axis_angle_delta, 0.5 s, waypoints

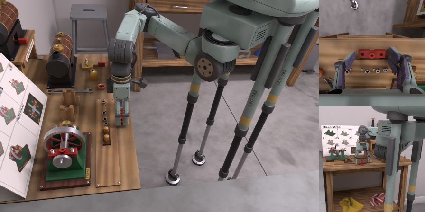R 538 -135 25, 0 0 -100, 55 84 0, 86. Base. Camera 955 425 666, -56 -51 -65, -73 68 9

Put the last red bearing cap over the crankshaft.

position: 0.0 0.0 -0.2; rotation: 0.60 -0.40 -0.69 0.1; gripper: 6.5
base: 0.0 0.0 0.0
